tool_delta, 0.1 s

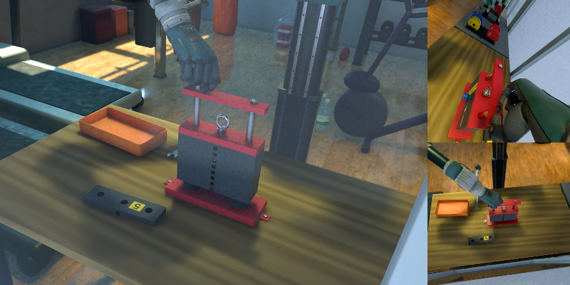R -12 319 788, -1 100 0, 72 0 -69, 11, tips 18 28 106, 18 65 108, 6 44 74, -10 40 66, -22 39 60. Base. Camera 1395, 4 49 87, 100 -7 0

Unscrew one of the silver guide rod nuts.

R501500499500500498493t500505500i501495500m500500500r500500500l500500500 B500500500
